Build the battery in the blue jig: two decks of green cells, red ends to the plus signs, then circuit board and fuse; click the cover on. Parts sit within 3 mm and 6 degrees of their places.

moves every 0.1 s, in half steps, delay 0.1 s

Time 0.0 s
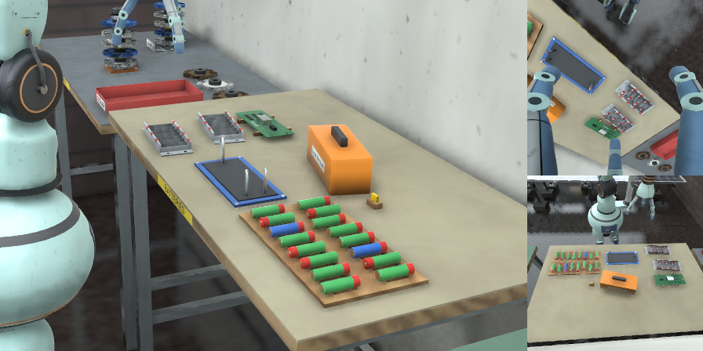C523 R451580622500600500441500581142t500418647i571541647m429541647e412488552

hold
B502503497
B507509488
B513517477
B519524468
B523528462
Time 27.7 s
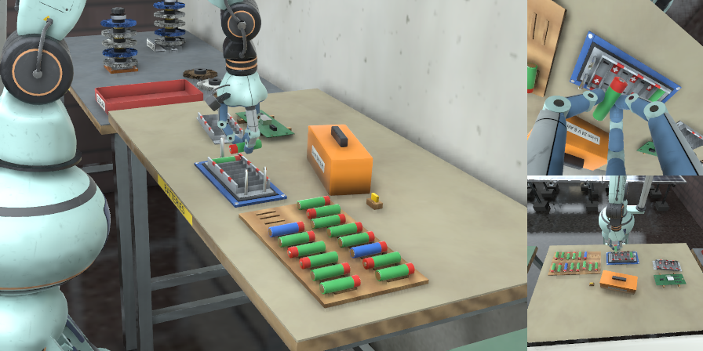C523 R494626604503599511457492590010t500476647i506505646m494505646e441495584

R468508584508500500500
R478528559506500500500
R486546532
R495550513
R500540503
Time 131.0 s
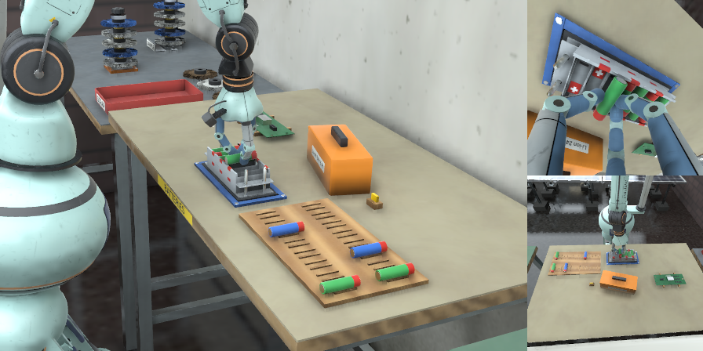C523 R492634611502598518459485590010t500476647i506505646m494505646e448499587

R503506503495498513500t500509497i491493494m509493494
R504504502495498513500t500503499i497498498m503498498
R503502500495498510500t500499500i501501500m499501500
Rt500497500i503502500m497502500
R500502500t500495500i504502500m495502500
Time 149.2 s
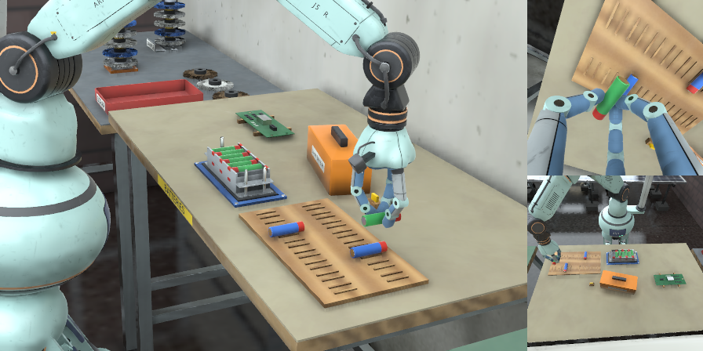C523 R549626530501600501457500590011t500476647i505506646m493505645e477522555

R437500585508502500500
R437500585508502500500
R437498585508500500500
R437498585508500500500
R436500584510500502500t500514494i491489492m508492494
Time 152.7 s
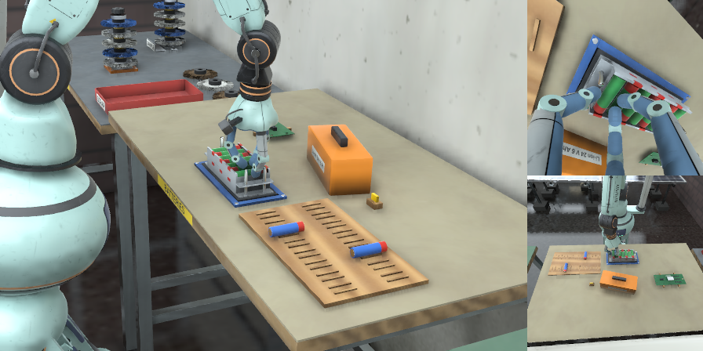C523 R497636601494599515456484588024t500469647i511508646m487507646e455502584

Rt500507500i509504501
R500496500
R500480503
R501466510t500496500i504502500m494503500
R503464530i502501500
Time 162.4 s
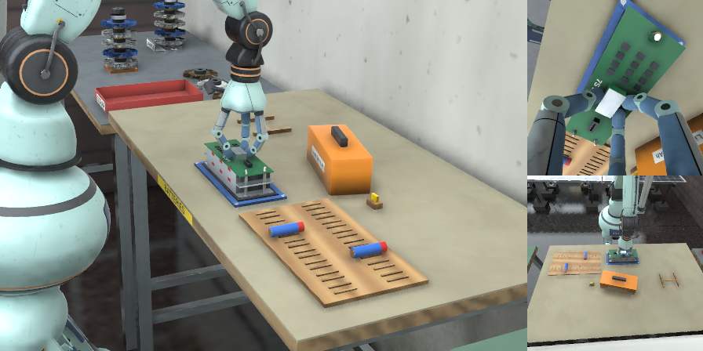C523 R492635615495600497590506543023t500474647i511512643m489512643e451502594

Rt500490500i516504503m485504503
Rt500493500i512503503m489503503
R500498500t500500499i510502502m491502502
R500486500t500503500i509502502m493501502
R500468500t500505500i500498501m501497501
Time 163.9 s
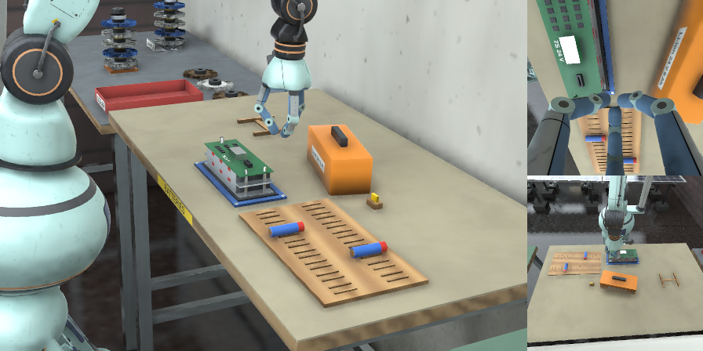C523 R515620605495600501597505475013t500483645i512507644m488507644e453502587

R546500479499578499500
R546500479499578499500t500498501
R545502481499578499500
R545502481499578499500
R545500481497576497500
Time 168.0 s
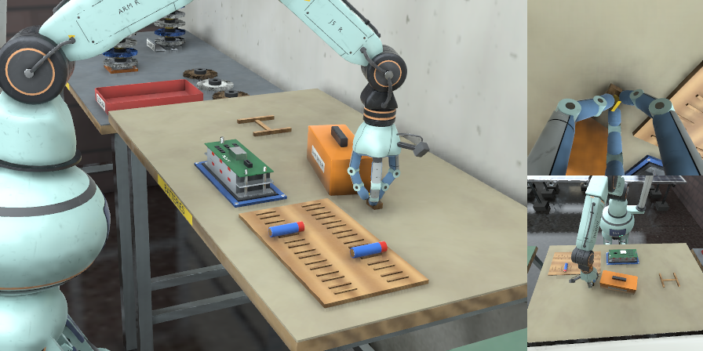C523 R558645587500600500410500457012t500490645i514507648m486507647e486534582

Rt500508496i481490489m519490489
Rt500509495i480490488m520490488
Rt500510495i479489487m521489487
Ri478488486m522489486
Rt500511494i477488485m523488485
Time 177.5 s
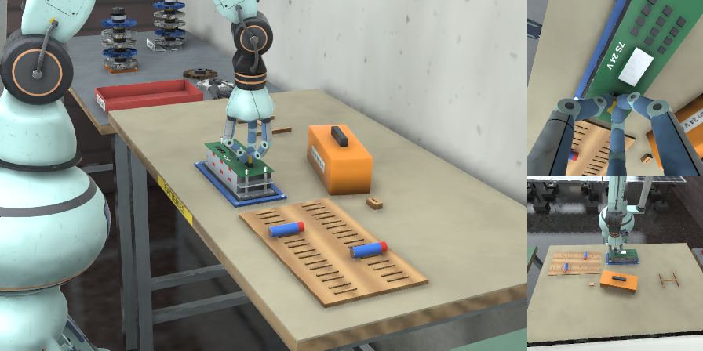C523 R497633602500600507591498541002t500489645i508505644m498506643e450500586

Rt500497499m498501499
hold
R499500499
Rt500499500i502501500m495501501
R499498499t500500501i502501501m495501502
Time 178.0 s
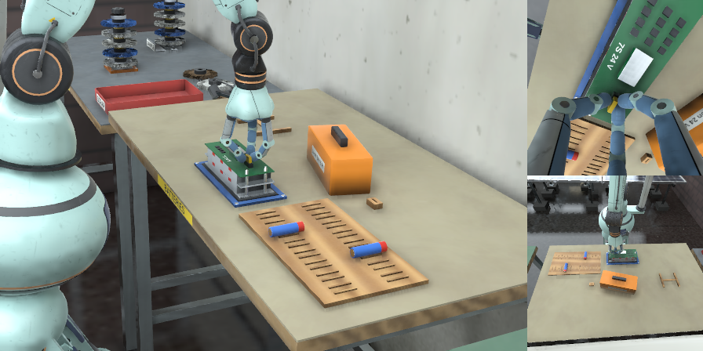C523 R497633602500600507591498542008t500486644i510507644m495508642e450499586

R500486500t500500501m494501502
R500470500t500493501i507503501m489504502
R501446501t500489501i510505501m487505502
R508432503t500489501i510505502m489504502
R528446512499504501500m493502502
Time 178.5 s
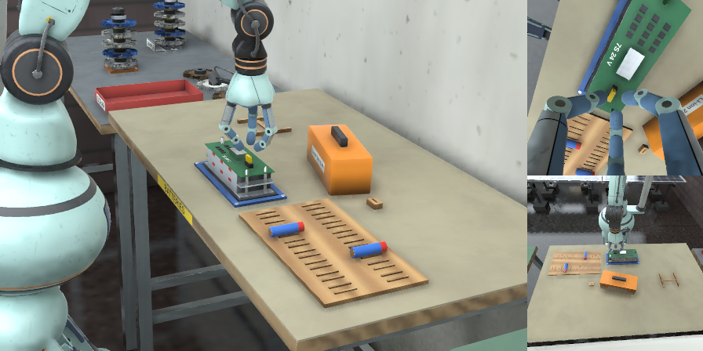C523 R497624603500600507591497542027t500478645i518511645m482512645e445497584

R550470525499508501500t500497501m496501501
R572488534497510500500i502501501
R586498540497514500500
R589502543496516498500
R589502543494518500500
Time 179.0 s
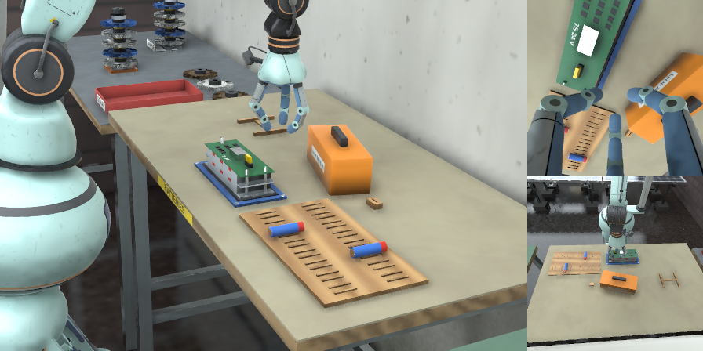C523 R515617611500600504595499533038t500473647i523513647m477514646e450499587

R589502543494518500500
R589502543496516498500
R587502542499512499500
R581502537499508499500
R561502528
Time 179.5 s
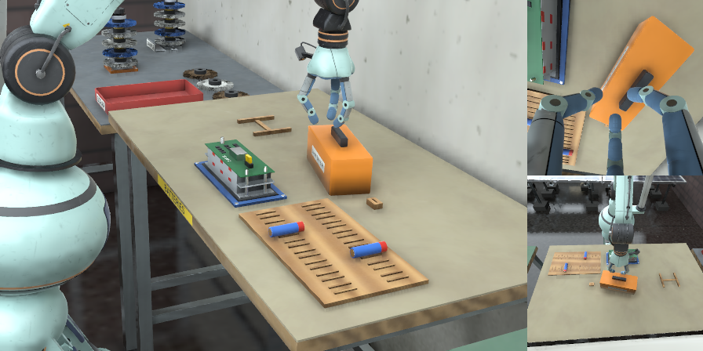C523 R539617622499600500598501519038t500473647i523513647m477514646e466513595

R539502519
R517500509
hold
R500500500
hold
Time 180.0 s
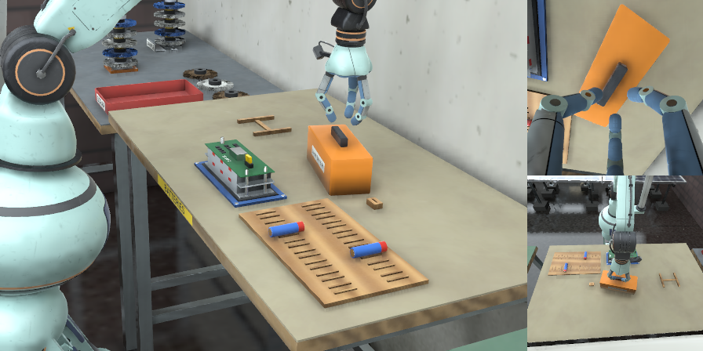C523 R546617625500600500598500518038t500473647i523513647m477514646e472520598

R500502500
R500510500
R499520501
R497532503
R497540503
R497538500
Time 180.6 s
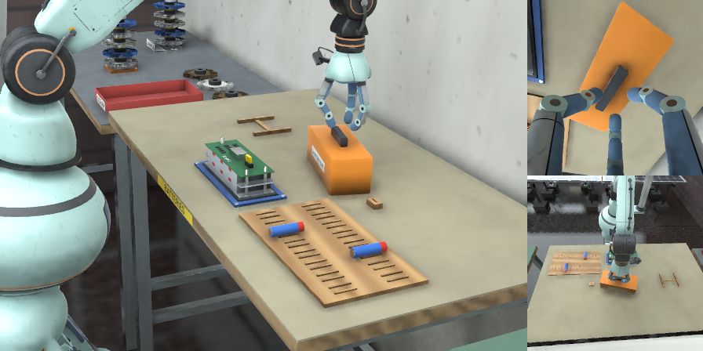C523 R546622626500600500598500518038t500473647i523513647m477514646e473522598

R500530500t500505500i495497500m504498500
R500516500
R500506500t500505500
Rt500505500i495497500m504498500
R500502500501500501500t500499500i495497500m504498500
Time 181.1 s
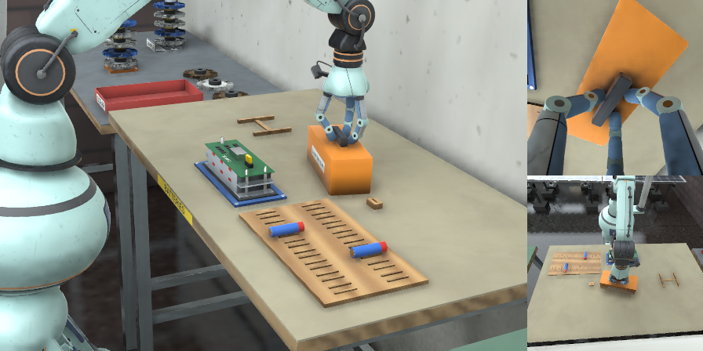C523 R546628626500600500598500518030t500477647i519511647m480512646e475524599

Rt500499500i495497500
Ri495497499m504497500
Ri495497500
Ri495497500m504497501
Ri495497500m504498500
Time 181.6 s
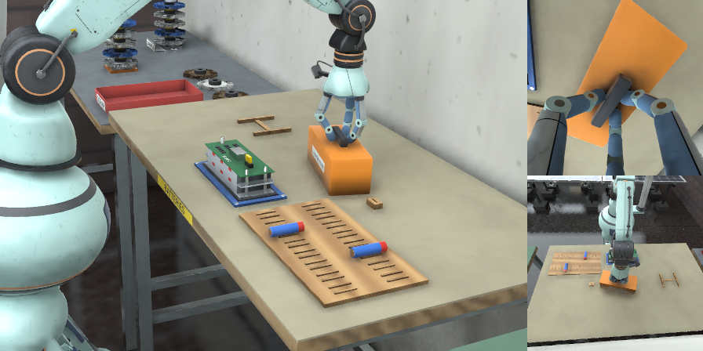C523 R546628626500600500598500518022t500477647i513508647m485509646e475524599

Ri495497500m504497500
Ri494497499m505497499
Ri494497499m505497500
Ri494497499
Rm504498500
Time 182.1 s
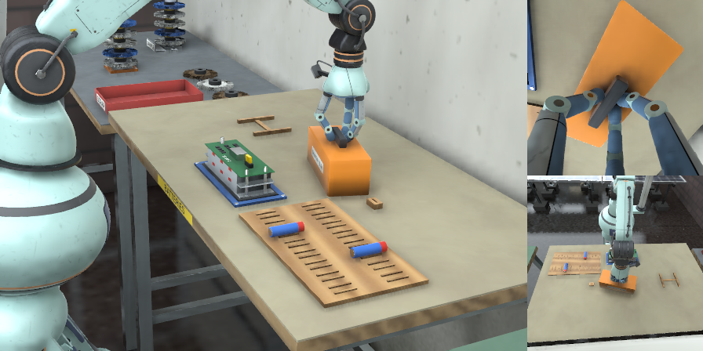C523 R546628626500600500598500518014t500475647i508505647m490505647e475524599

Ri496497499m505497499
Rt500510496i490493493m510494494
Rt500519492i481488485m519489486
Rt500525488i474485478m525486479
hold
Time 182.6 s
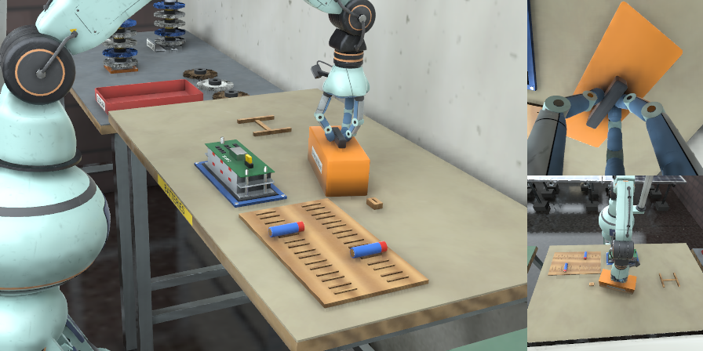C523 R546628626500600500598500518009t500476647i505503647m494503646e475524599

hold
R500486500
R500468500
R500442500
R499424499
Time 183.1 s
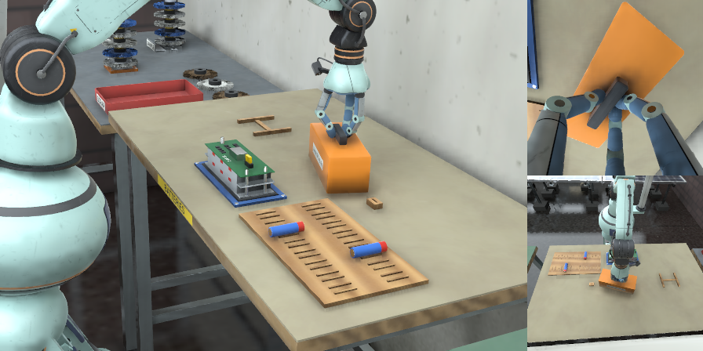C523 R546625626500600500598500518008t500477646i505504646m494503646e474523599

R493418498500498500500
R483424496500496500500
R458444493500492500500
R433470489500486500500
R414486484499482501500
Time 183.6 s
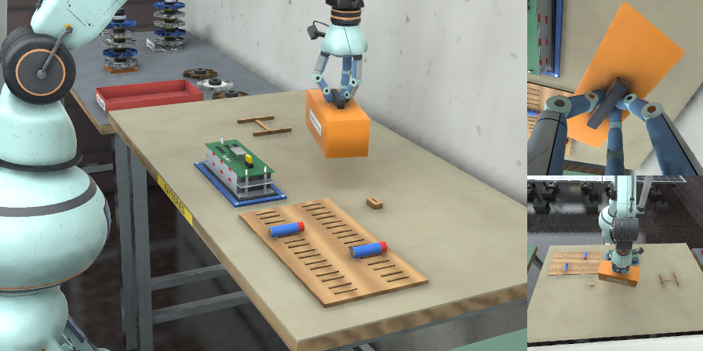C523 R541606625500600501598500521008t500477646i505504646m494503646e466513596

R406494483499480501500
R403498483499478501500
R402498482499478501500
R403498480500480503500
R407498482500484503500
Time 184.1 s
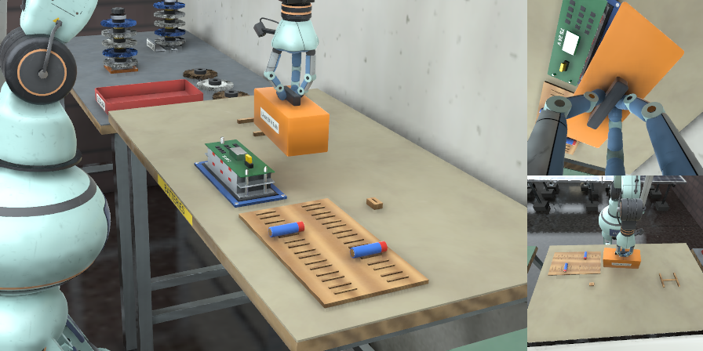C523 R516605620501600500592500540008t500477646i505504646m494503646e447499590

R413498485
R421498485
R447504489500498500500
R471508495
R489506500500500503500
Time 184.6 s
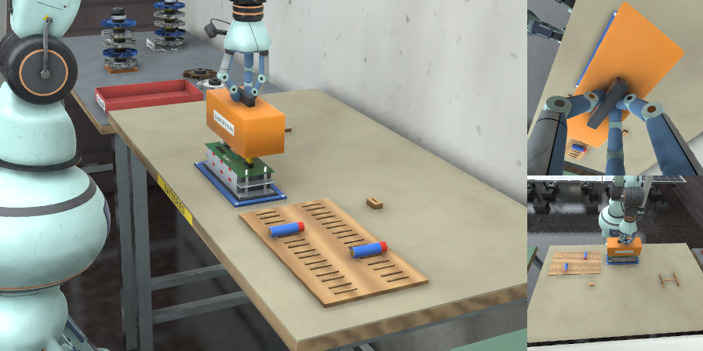C523 R494605616501600500588499547008t500477646i505504646m494503646e432492585

R497502500
hold
hold
R500512500
R501526501
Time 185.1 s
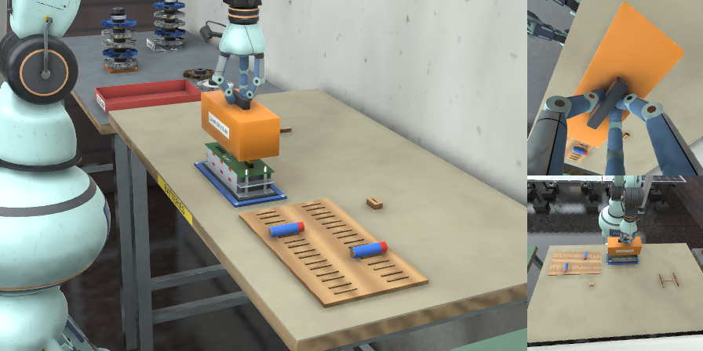C523 R493606616499600500588500547008t500477646i505504646m494503646e432492585

R501538501
R500544500
R500548500
R499548501
R500544500
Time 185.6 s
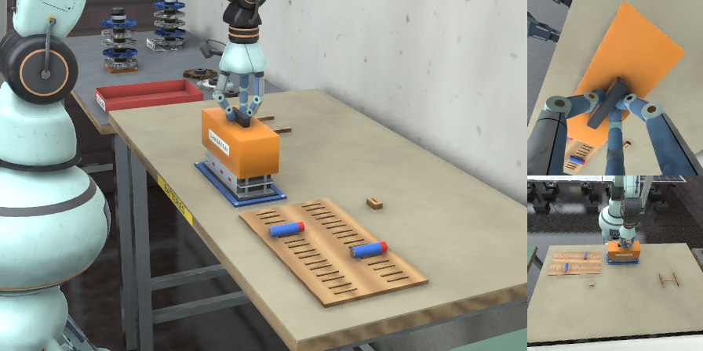C523 R493617616499600500588501547008t500477646i505504646m494503646e438494588

R500540500
R499530499
R499520499
R500516500
R500516500
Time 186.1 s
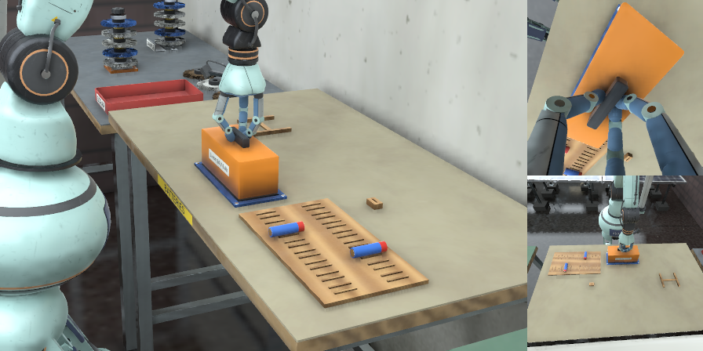C523 R493626616499600500588501547007t500478646i505504646m495503646e444498591

R500522500
R500526500
R500526500
hold
hold
R500516500499500499500
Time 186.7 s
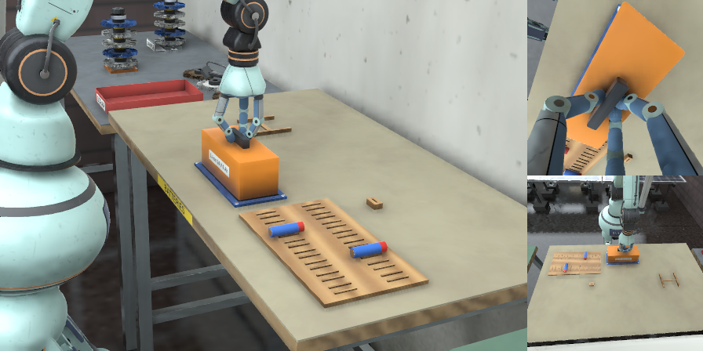C523 R493627616499600500588501547007t500478646i505504646m495504646e445498591

R500508500
R500498500
R499490499
hold
R500492500
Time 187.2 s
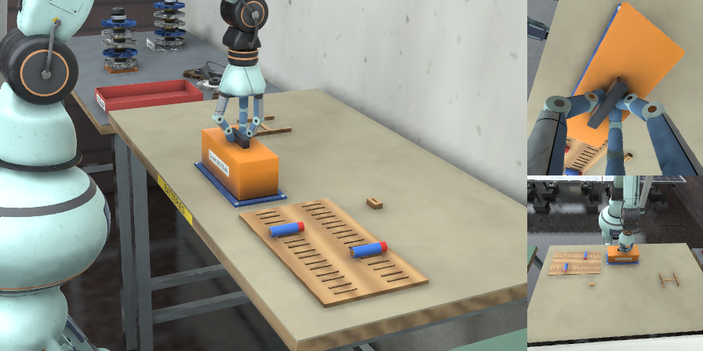C523 R493627616499600499588501547008t500478646i505504646m495504646e444498591

hold
R500492500
hold
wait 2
R500496500t500516493i482489487m517490487
Rt500505498i494496497m505497497
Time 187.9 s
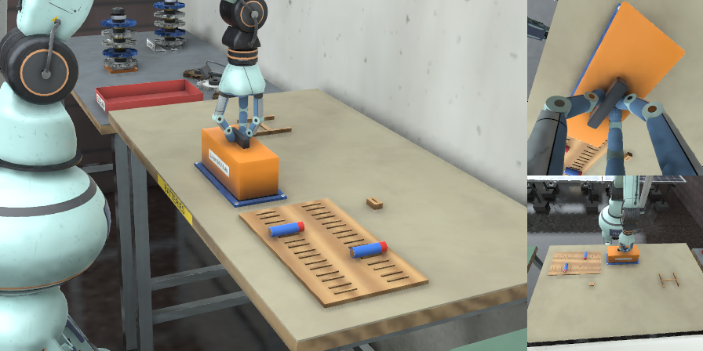C523 R493626616500600500588500547008t500478646i505504646m495504646e444498591

R500482500t500499500i501501500m499501500
R499462499t500497500i503501500m497501500
R494440497t500495499i506503499m495503499
R489426494t500483500i522512500m479512500
R475420488t500472500i531517500m470518501
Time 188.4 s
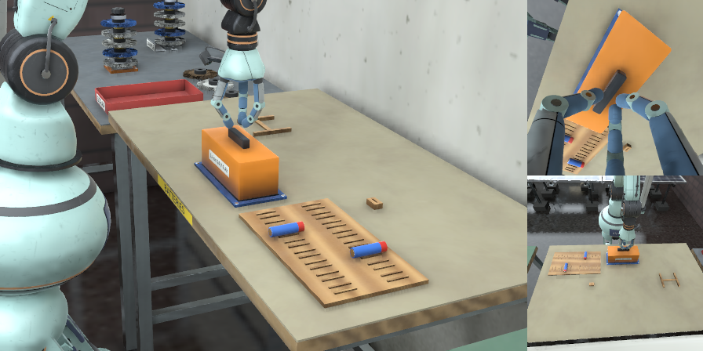C523 R492617616500600500588500547017t500473646i509506646m491506646e439495588

R463420480t500465500i538521500m463521501
R456424476t500462500i538521500m463521500
R457430477t500470500i537521500m463521500
R467448484t500481499i526515499m473515499
R476466489
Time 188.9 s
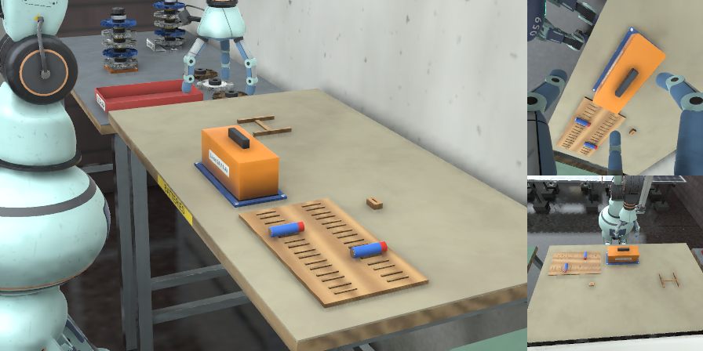C523 R482596611500600500588500547132t500422647i562536648m438536648e419488578

R489484494
hold
hold
hold
hold
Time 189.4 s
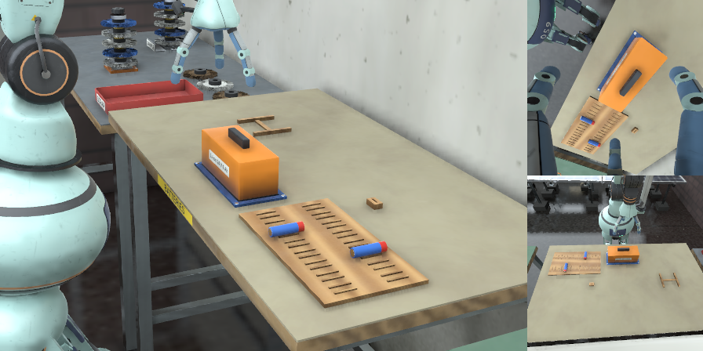C523 R480593610500600499588501547142t500418646i571541647m429541647e414488575

hold
hold
hold
hold
hold
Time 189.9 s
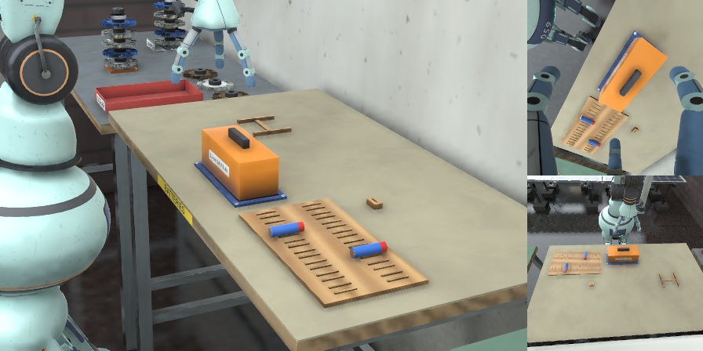C523 R480593610500600499588501547142t500418646i571541647m429541647e414488575

hold
hold
hold
hold
hold
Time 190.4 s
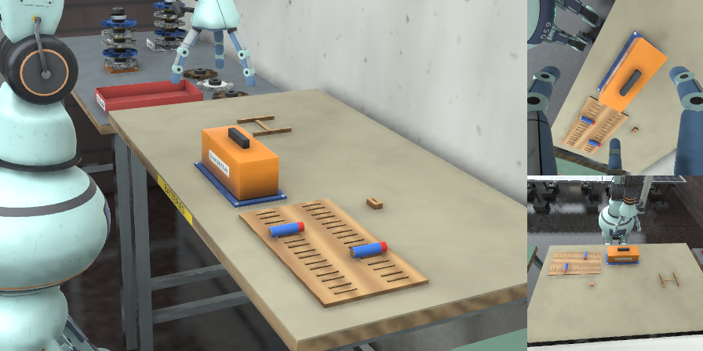C523 R480593610500600499588501547142t500418646i571541647m429541647e414488575

done
